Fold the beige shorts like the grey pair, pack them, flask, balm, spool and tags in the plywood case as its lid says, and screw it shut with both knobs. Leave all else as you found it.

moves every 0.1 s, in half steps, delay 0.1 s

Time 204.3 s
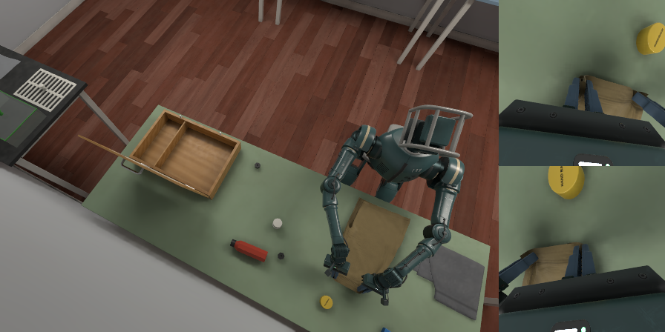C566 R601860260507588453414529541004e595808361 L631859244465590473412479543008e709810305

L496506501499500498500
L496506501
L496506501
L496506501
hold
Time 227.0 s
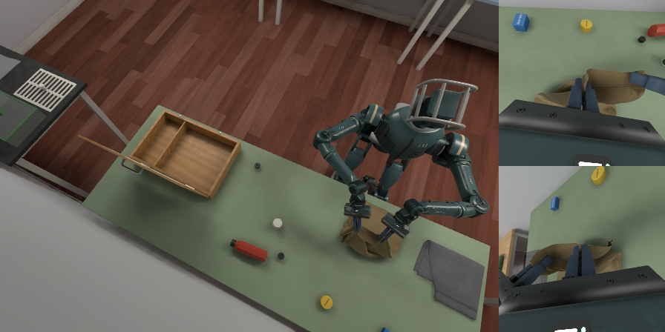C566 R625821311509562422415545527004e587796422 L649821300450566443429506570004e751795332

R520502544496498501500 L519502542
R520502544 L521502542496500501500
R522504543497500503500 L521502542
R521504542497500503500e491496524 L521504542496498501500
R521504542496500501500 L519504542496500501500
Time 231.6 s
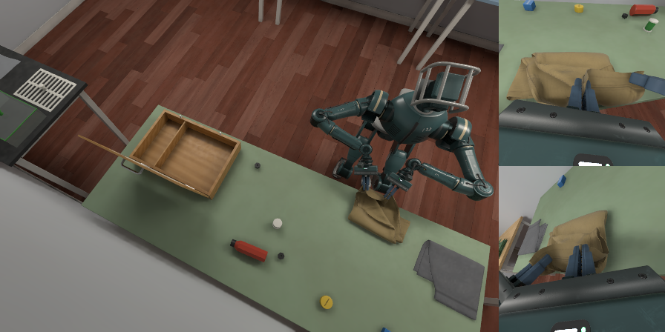C566 R651840367505548412411542518004e591811463 L675840356445550433428513568004e770806355

R504520507496500501500 L502520508496500501500
R504514505 L502514506
R501508502498500501500 L501508504
hold
R500500500 L500500500
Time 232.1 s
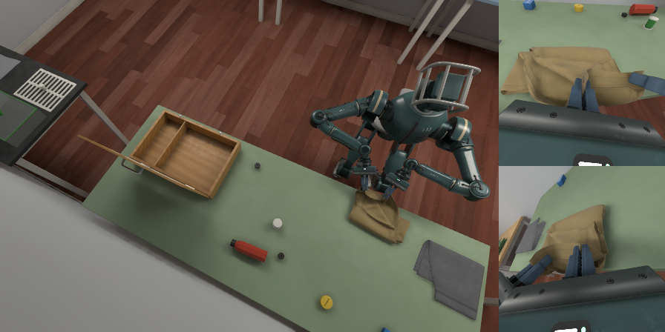C566 R652844368504546411410541517004e591813464 L676844358445548432428513568004e769808355

hold
hold
hold
L499500498
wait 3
R499490496 L499488496
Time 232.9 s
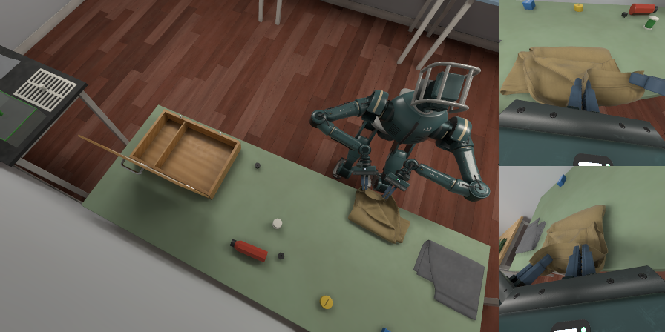C566 R652844368504546411410541517004e591813464 L676844357445548432428513568004e769808355

R498476492502500499500 L498476492502500499500
R495462489506498498500 L496462487503500497500
R493452483506498498500 L493452483505500496500
R488446476506500498500 L489444478505500496500
R487444473505500496500e505458488 L487444473505498496500e503478501
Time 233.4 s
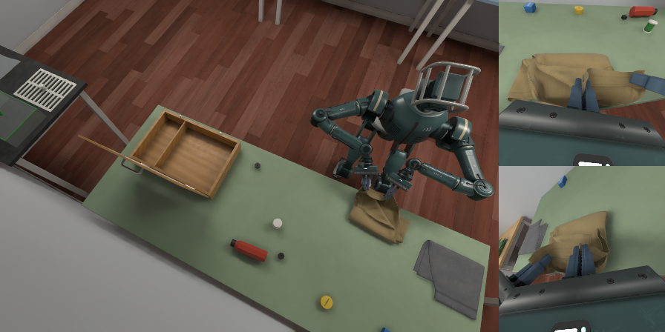C566 R651835365505549413411541518004e591806462 L675835354446551433428513568004e770801355

R486448469507500496500 L488448468508500498500e504466505
R484450467510500497500 L485450467510500497500e501464504
R482452464510498497500 L482452464509500495500e497470503
R481458460509500495500 L479458460509500495500
R481462458507500496500 L481462458507500496500
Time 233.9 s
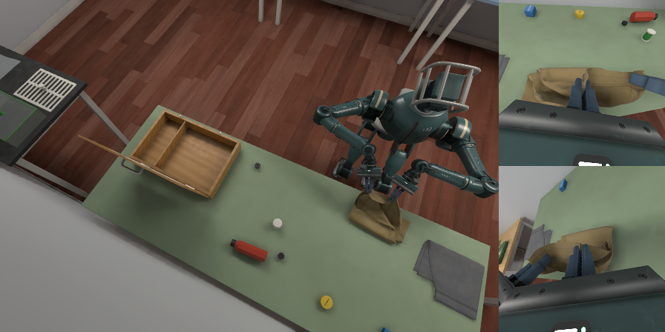C566 R646821356507556417412543522004e594796457 L670821345448558437428510569004e770794356

R481466460507500496500 L481466460507500496500
R484476467505500496500 L484476469506500498500
R488484476504500499500 L488484476504500499500
R492490488 L494492487
hold
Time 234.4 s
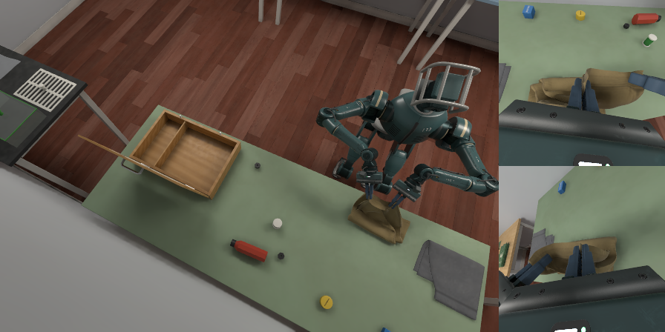C566 R642814347508560420414544524004e596793452 L666814336450563441428508569004e767791357

R500500500
hold
B501500500
B508500500
B521500500
B536500499
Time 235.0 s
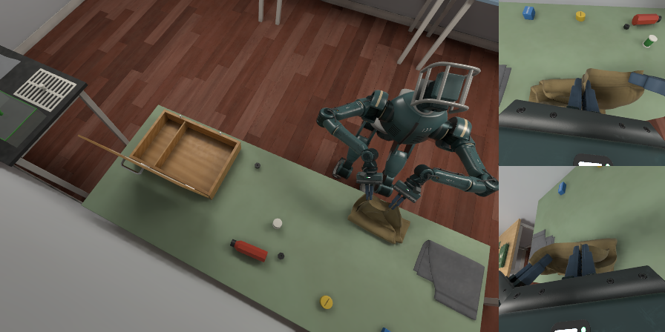C566 R641814345508559420413544524004e594793449 L665814334449563441428508569004e765791353

B546500499
B547500499
B540500500
B525500500
L501498504500500500500 B509500500
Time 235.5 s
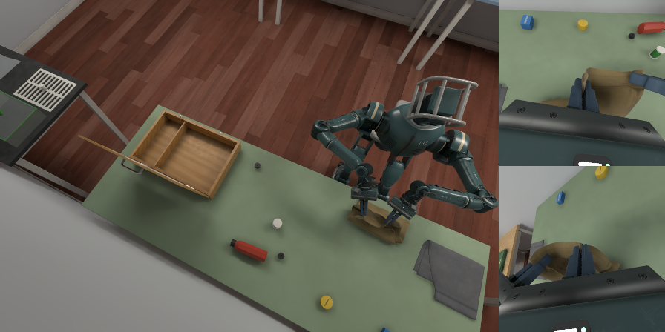C566 R631815324508560420414544524004e585793429 L655815313450563441429508569004e756791333

hold
hold
hold
L501500497
hold
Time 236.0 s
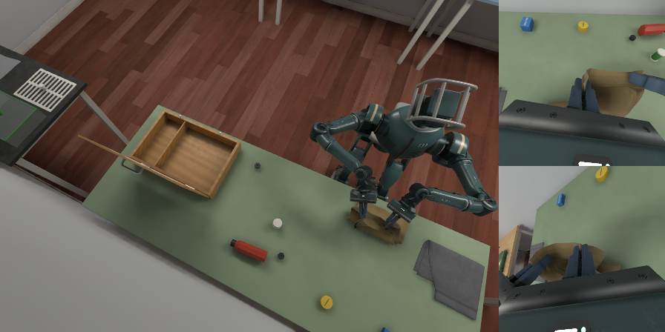C566 R630814324508560420414544524004e585793430 L655814313449563441429508570004e756791334

hold
hold
R495496491 L495496491
R492494480502500499500 L490494480502500499500
R485492467 L484492467
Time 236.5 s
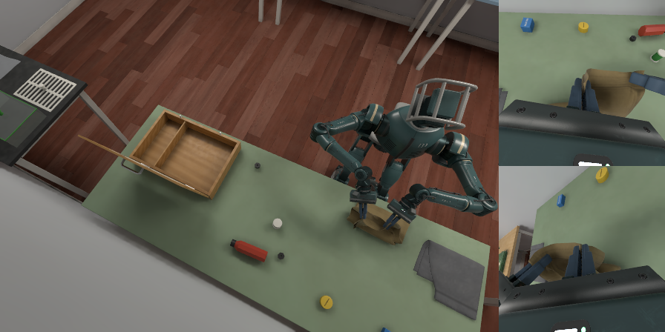C566 R629814321508560421414544525004e585793428 L653813310450564442429507570004e755791334

R480490456503500497500 L481490458502500499500
R476492451503500497500 L477492453503500497500
R476494449504500499500 L476494449503500497500
R476496449504500499500 L476498451504500499500
R476498451 L476500451504500499500
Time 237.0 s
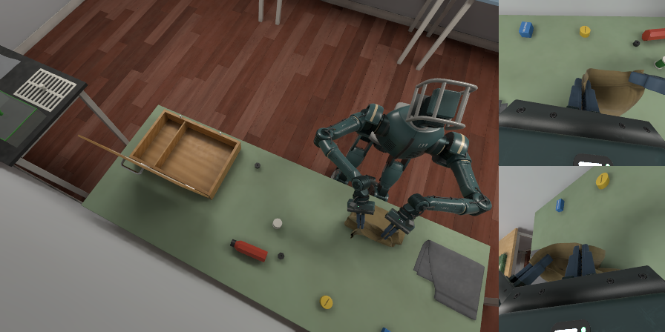C566 R623812308510563423414545526004e590793419 L647812298451566444429506570004e748791334

R477502453501500497500 L477504453
R477508453501502497500 L477510455502500499500
R477520455504502499500 L480520456502500499500
R478528457 L480530456502500499500
R481534460502500499500 L481536460502500499500
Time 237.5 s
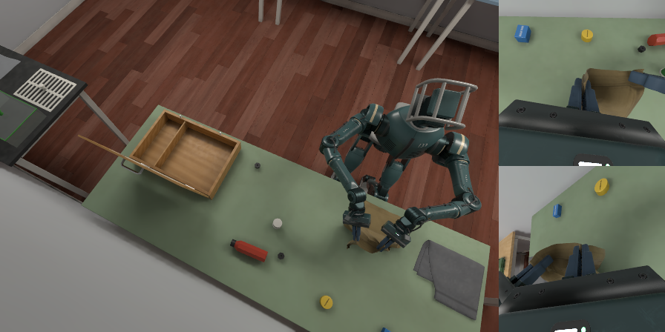C566 R617816295510565425415545528004e597795409 L641816285452568446429505570004e738794336

R482536464 L483538466502500499500
R487530473 L487530473502500499500
R490522482500500500500 L490522482
R495510491 L496510493
L499504498
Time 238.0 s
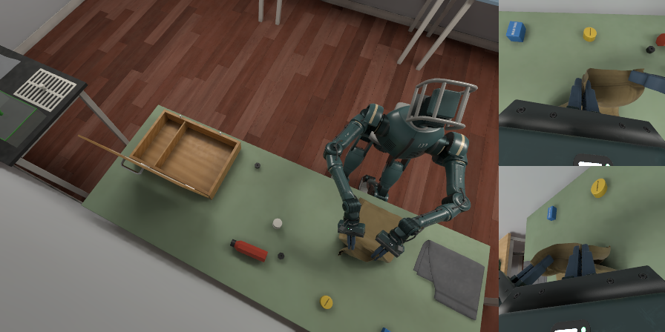C566 R614823289510565425415545528004e601799404 L638823278452569447429505570004e733798337

hold
hold
R500500500501500497500
hold
R500500500500500500500 L501498502
hold
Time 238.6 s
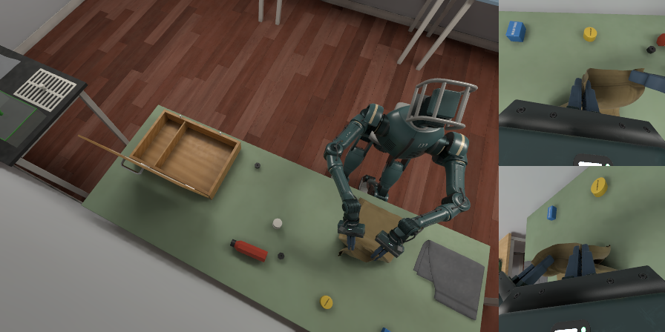C566 R614823289511566425416546528004e601799404 L638823278452569447429505570004e733798337

hold
hold
R502498508 L504500507
R507498517498500501500 L509500516
R513500527 L514498525498500501500
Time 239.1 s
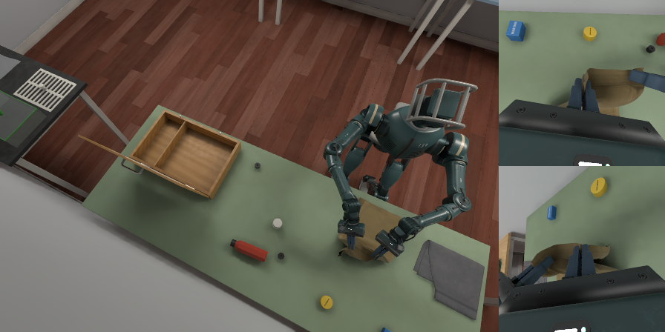C566 R614823291510565425415545528004e599799406 L639823280452569446429505570004e735798336

R518500536498500501500e472490532 L516498533496500501500e535492491
R521500542496500501500 L518500538496500501500
R522502543496500501500 L519500542496500501500
R520504544498500501500 L522500543496500501500
R520502544496500501500 L521502542
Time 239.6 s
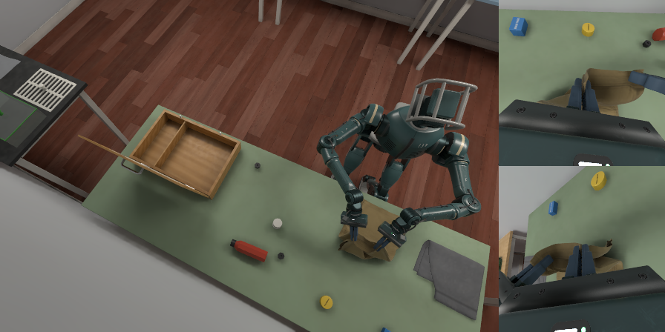C566 R620824301509563423415545527004e592798415 L644823291451567444429506570004e745797334

R522502543 L521502542498500501500
R521504542496500501500 L521504542496500501500
R521504542496500501500 L521504542494500502500
R520504544496498501500 L519506542494500502500
R520506544495498504500 L519506542494500502500
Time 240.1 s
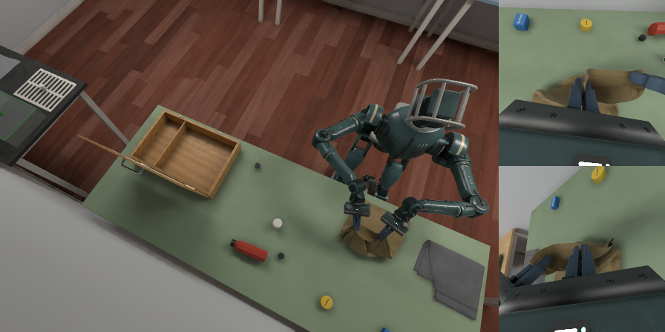C566 R626824313509560420414545525004e587798424 L650824303449563441429508570004e752797333

R519508542495500504500 L521508542494498502500
R521512542494500502500e487502527 L519510542494500502500
R521512542494500502500 L519512542494500502500
R519514540495500504500 L519512540494500502500
R518516538495500504500 L518514538492500502500
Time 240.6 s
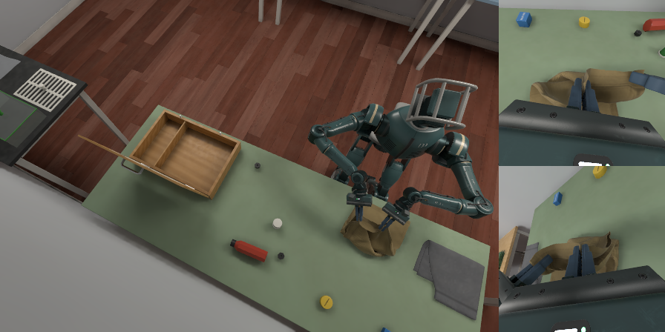C566 R631827325506556417413543522004e583800431 L655827314448559438429510569004e757799332

R518518538492500502500 L518518536493500504500
R518522536492500502500 L518522536493500504500
R516526533493498504500 L516524533492498502500
R513524527493498504500 L513524527492498502500
R511520522494500502500 L509522522
